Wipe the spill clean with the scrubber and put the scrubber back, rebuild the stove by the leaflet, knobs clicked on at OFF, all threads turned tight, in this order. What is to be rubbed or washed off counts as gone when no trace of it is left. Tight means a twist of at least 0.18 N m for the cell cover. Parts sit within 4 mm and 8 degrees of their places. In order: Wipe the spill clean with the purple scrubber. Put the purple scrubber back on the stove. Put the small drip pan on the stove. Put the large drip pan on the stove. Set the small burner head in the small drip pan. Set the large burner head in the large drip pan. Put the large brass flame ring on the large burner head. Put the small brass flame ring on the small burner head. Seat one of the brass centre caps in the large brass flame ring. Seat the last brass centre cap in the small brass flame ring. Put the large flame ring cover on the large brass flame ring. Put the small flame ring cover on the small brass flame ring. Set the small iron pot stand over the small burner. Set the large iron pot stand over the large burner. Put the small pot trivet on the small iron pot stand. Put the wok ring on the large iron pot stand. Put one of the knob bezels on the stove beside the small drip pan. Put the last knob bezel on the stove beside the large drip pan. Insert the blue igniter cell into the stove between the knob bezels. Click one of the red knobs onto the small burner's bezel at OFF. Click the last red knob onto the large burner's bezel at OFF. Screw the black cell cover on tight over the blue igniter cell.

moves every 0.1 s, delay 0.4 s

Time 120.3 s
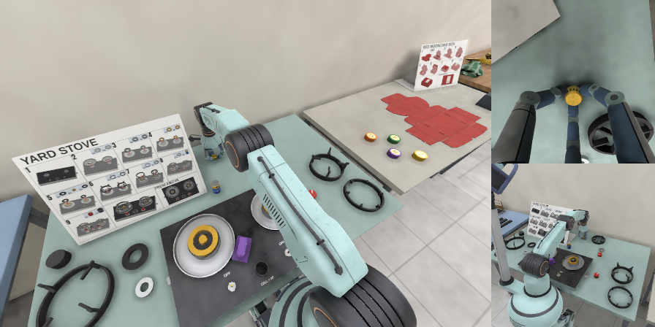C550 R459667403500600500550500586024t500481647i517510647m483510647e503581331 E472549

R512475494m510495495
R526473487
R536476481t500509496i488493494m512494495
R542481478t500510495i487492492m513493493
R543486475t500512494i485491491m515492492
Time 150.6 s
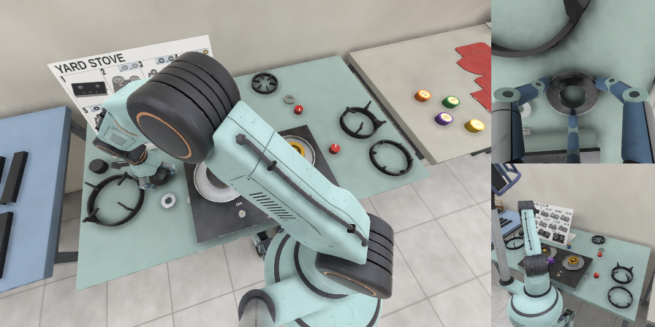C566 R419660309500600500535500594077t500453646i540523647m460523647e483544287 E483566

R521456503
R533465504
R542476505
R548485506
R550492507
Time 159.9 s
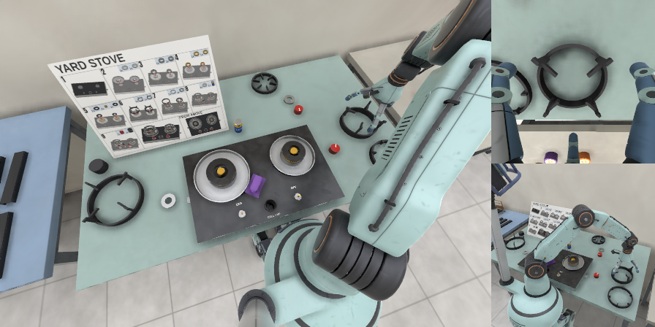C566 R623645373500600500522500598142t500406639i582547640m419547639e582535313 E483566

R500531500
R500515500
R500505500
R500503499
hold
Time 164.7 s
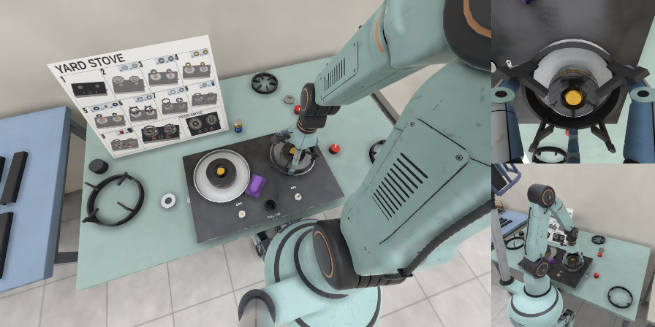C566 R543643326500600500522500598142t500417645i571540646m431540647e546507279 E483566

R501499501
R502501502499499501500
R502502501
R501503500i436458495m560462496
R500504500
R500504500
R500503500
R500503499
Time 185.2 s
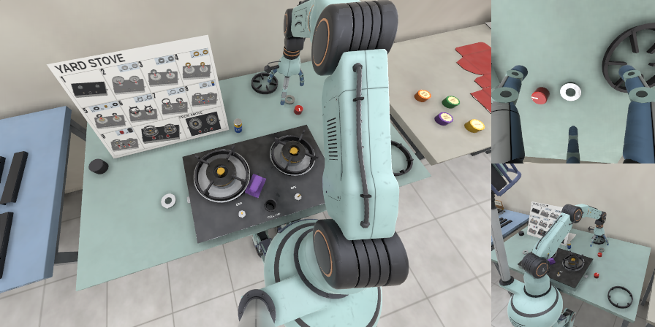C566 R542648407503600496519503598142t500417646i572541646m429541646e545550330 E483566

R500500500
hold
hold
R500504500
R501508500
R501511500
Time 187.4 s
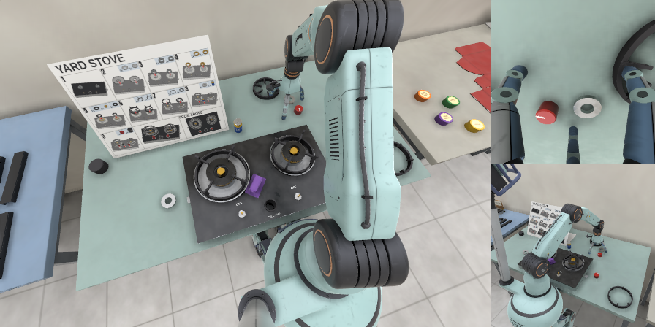C566 R545660397504600497518502598142t500417646i573543645m429541646e545547328 E483566

R486492518500501501500
R479494528501502501500i501502499
R475493534502502501500
R473492535502501502500
R474494534501501502500
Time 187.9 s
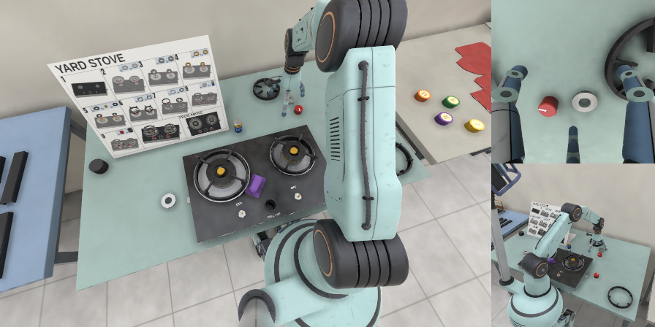C566 R543656399504600497518502598142t500417646i570540647m429541646e544546328 E483566

R478500529501501501500
R483506523502501501500
R490509513
R497510505
hold
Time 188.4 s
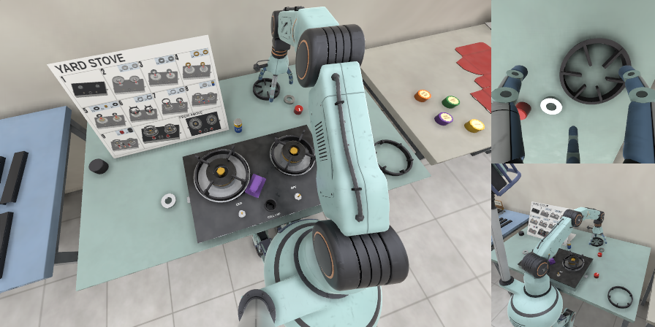C566 R530652416501600498521501598142t500417646i571541646m429541646e540563335 E483566

R500502501
hold
hold
hold
R498504499500508501500
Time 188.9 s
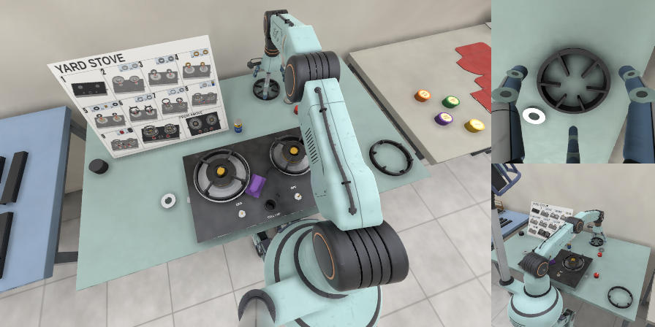C566 R525656422500600500522500598142t500417646i571541646m429541646e538576338 E483566

R496508499500514501500
R497512500500510500500
R498514500
R500511500
R500506500
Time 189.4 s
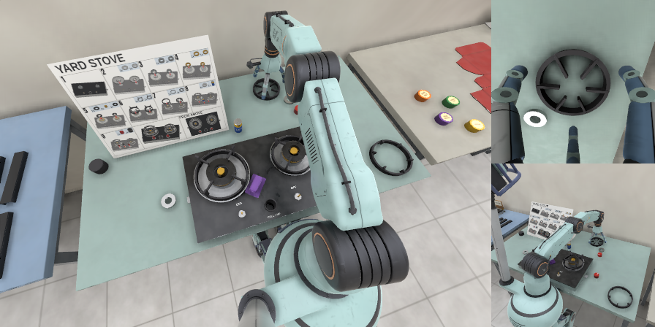C566 R524657422500600500529500596142t500417646i571541646m429541646e538576338 E483566

R500502500
R500501500
hold
hold
Rt500506500i494496500m506496500
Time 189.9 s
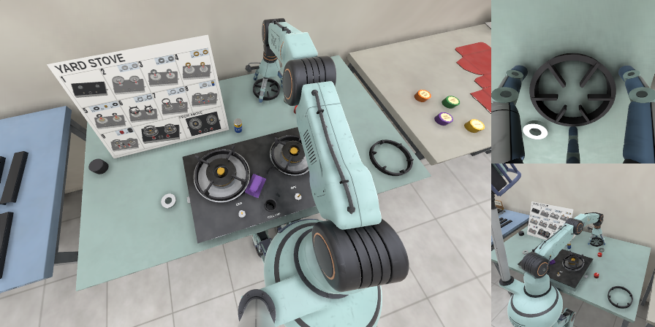C566 R524662422500600500535500594142t500417646i571541646m429541646e537579339 E483566

Rt500513500i489493500m511493500
Rt500512500i489493500m511493500
Rt500510500i490494500m510494500
Rt500501501i499499501m502499501
Rt500507503i485491503m516491503
Rt500519504i470483502m531482502
Rt500529502i458476497m542475497
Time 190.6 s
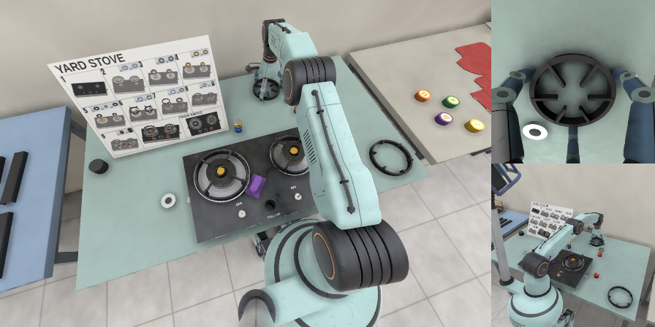C566 R524662422500600500535500594128t500428646i562536646m437536646e537579339 E483566

R500498500t500530502i459478497m541477497
R500489498i460478497
R501477494500502500500
R503469482500503500500
R506467468500504500500
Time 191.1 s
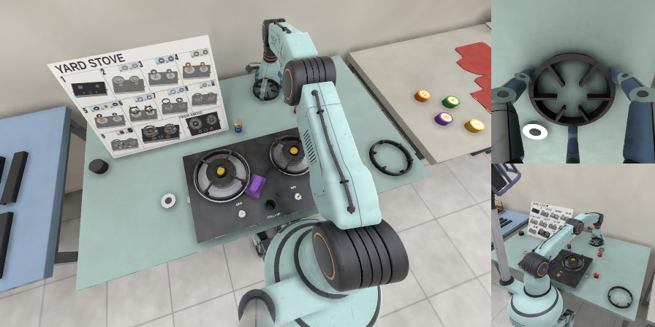C566 R524662422500600500535500594124t500429648i560534647m440534647e537579339 E483566

R508471459500505500500
R509476455500505500500
R509480453499505500500
R508481452499505500500
R508482452499505500500
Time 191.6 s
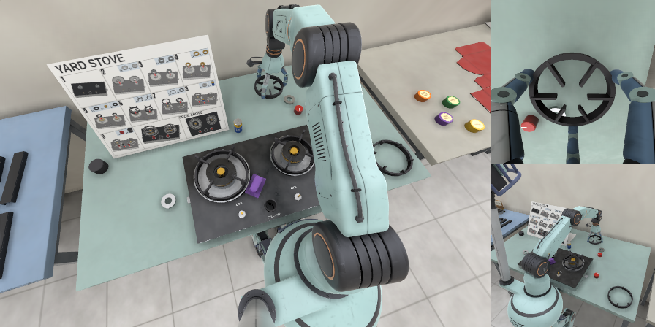C566 R526649412500600501540500592123t500429648i560534647m440534647e538559333 E483566

R509481452499505500500m540476497
R510481452499505500500
R509481452498505499500
R509481452498505499500
R509481453499505500500
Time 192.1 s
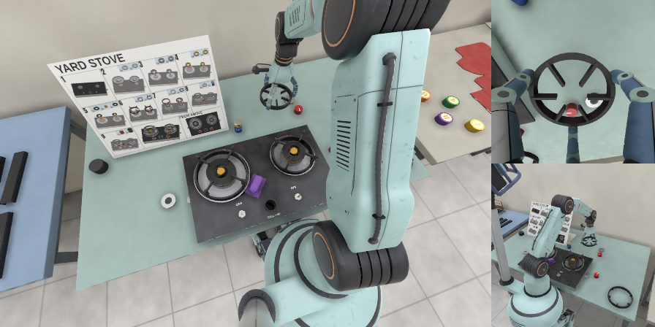C566 R531639387499600501548499588123t500429648i560534647m440534647e541531315 E483566

R509482452499505500500
R509482452499505500500
R509483453499505500500
R509485452499506500500
R509492453499505500500
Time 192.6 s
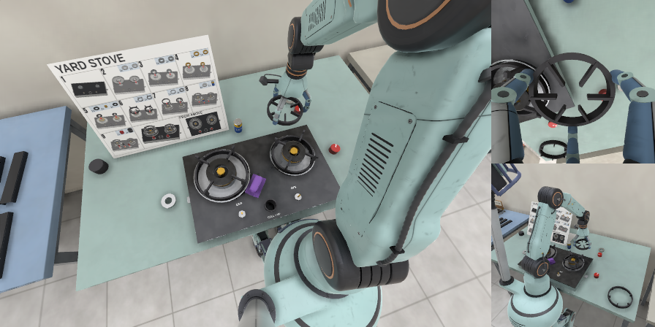C566 R536628360500600501556499583123t500429648i559534647m439534647e543514294 E483566

R509500456499504500500i461477496m540476497
R507511467499504499500
R504518480499503499500
R501518491499502500500
R500513497
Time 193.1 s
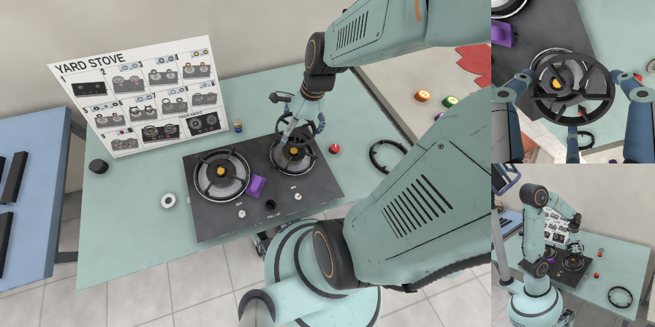C566 R541622334500600501564499577123t500429648i559534647m439534647e546504269 E483566

R500507500
R500501500
hold
Rt500529501i462476497
hold
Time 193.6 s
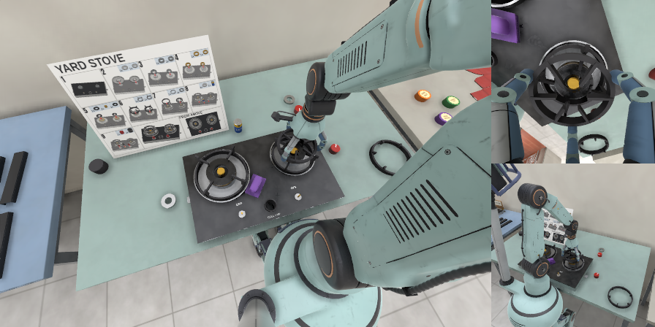C566 R543630326500600501567500574123t500428648i559533647m439534647e547503267 E483566

hold
R501500500499500500500
R502502501
R502503502499500501500
R501503501
R501504500
R500505500
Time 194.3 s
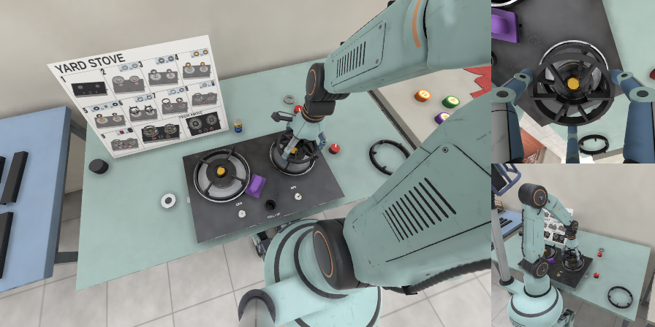C566 R543631326500600500567500574123t500428648i559533647m439533647e547503268 E483566

R500505500
R500504500
R500504500
hold
R500499500
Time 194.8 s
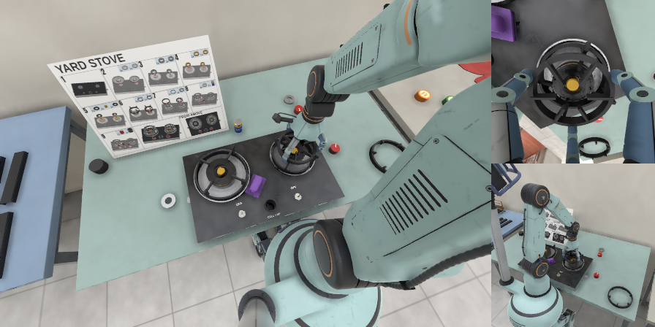C566 R544633327499600499567501574123t500428648i559533647m439533647e546504271 E483566

hold
hold
hold
hold
Ri462476497m540475497
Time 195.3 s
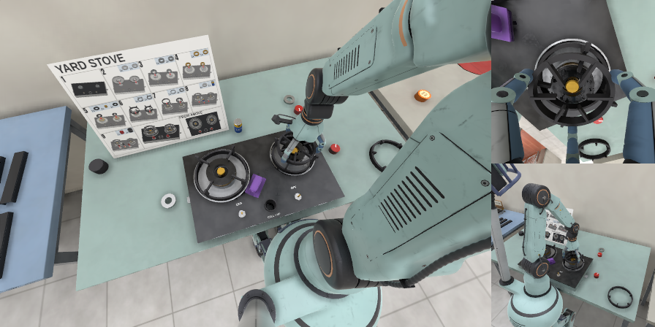C566 R544635327499600499567501574123t500428648i559533647m439533647e546504272 E483566

R500500500t500525502i467479499m534479499
Rt500510502i486491502m514491502
Rt500499500i501500500m500501500
Rt500497500i502502500m498502500
Rt500496500i504502500m496502500
Rt500488497i512508498m488507498
Rt500480491i521513492m480512492
Ri517511492m484510492
hold
Rt500498498m497503497
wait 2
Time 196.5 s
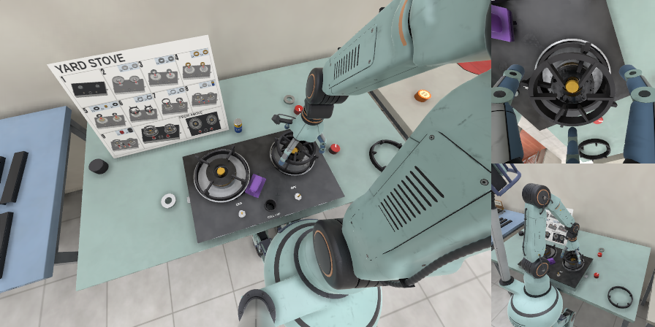C566 R544635327499600499567501574142t500410642i576543643m423543643e546504273 E483566

hold
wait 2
R500490499
R501479499
R515476500500497500500
R532480502500495500500
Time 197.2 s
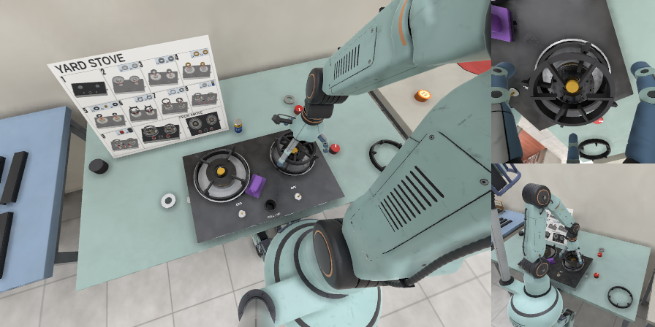C566 R544635327499600499567501574142t500405638i583547639m418548639e546504273 E483566

R544491502500494500500
R549503501500493499500
R550510502500493499500
R550513502500493499500
R552514502500493499500
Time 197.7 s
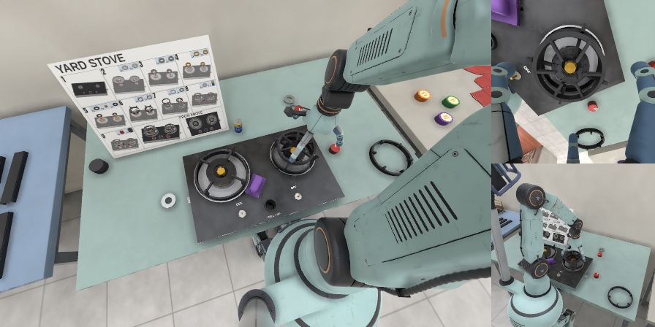C566 R553625328499600500563501577142t500405638i583547639m418548639e547503265 E483566

R552513501500493499500
R551513502500493499500
R552514502500493499500
R552514502500493499500
R552513501500493499500
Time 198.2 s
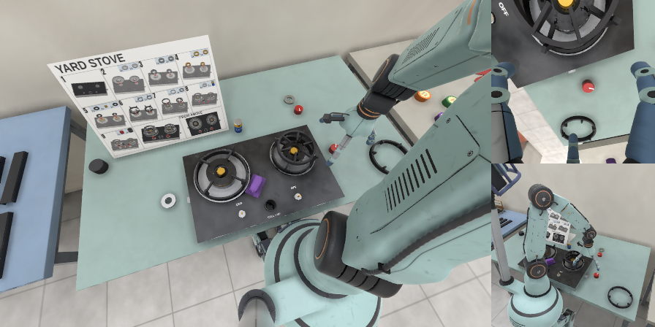C566 R581631328499600499552501585142t500405638i583547639m418548639e552505274 E483566

R552513501500493499500
R551514502500493499500
R551514502501493499500
R551514502501493499500
R550516502500493499500
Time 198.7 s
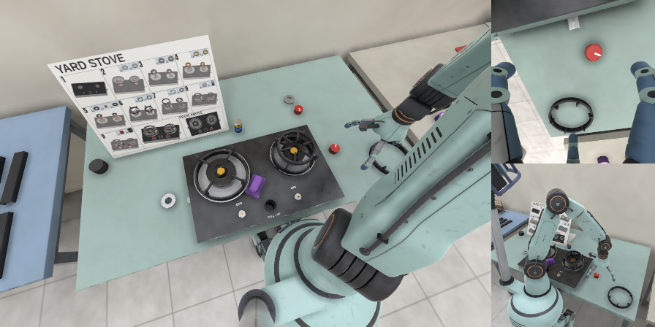C566 R609637330499600499540501591142t500405638i583547639m418548639e566511287 E483566

R546519502500493499500
R537523501500494499500
R525525501500495499500
R513521501
R504516500501499499500
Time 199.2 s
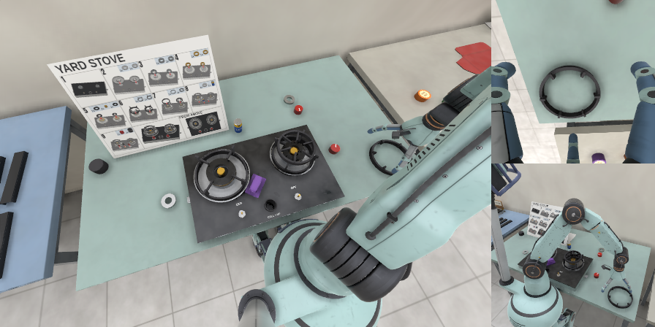C566 R636645331499600500528501596142t500405638i583547639m418548639e584520295 E483566

R500509500
hold
hold
R500500500
hold
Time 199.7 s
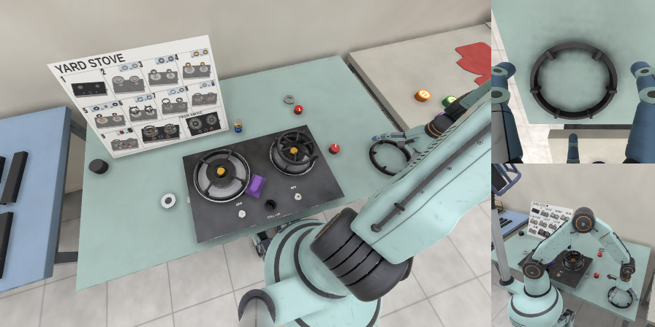C566 R646656331499600500522500598142t500405638i583547639m418548639e595530299 E483566

hold
R500503501
R500507501
R500511501
R500513500
R500510500
R500505500
R500502500
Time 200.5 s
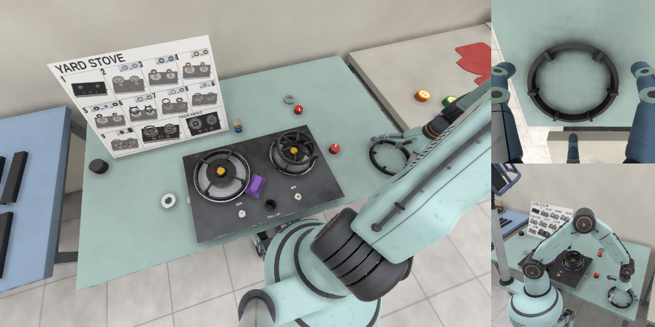C566 R646658331500600500522500598142t500405638i583547639m418548639e596531300 E483566

hold
hold
Rt500505504i492496505m505497504
Rt500511507i487493507m510494507
Rt500511507m510494507
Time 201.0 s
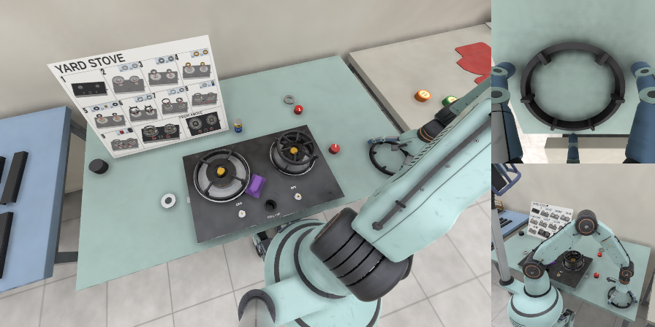C566 R646662331500600500522500598142t500405638i583547639m418548639e598533301 E483566

Rt500510505i490495504m510494505
Rt500508502i503502498m509495502
Ri479488507m514492505
Rt500520505i460476507m532481508
Rt500533506i443467502m547471505
R500498500i446469501m547473504
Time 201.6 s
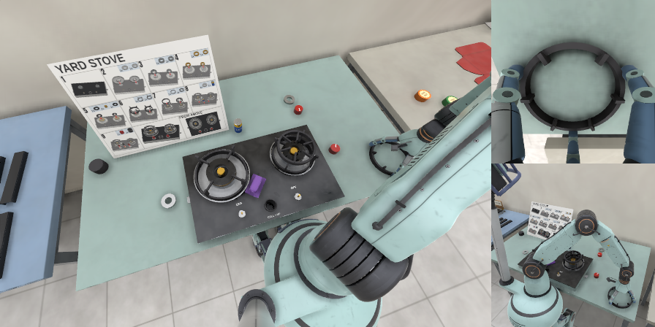C566 R646662331500600500522500598142t500415645i573542645m427542645e598533301 E483566

R500488499t500535506i448470501m547475504
R500474500499500499500
R499459500i449469501
R499449500
R496446500500499500500
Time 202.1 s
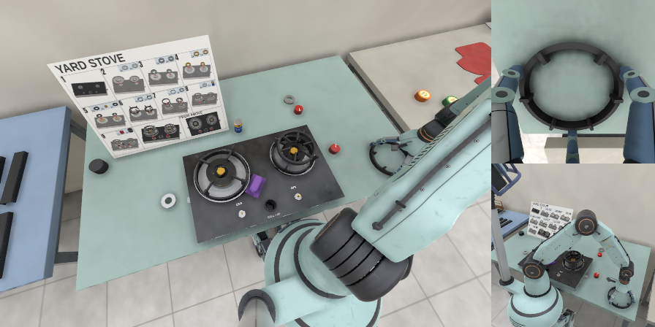C566 R646662331500600501522499598142t500416645i570540646m428539646e598533301 E483566

R491447501500498500500
R478456502500497500500
R464465504500496501500
R453475504499495501500
R449484505499495500500i450468501m547476504
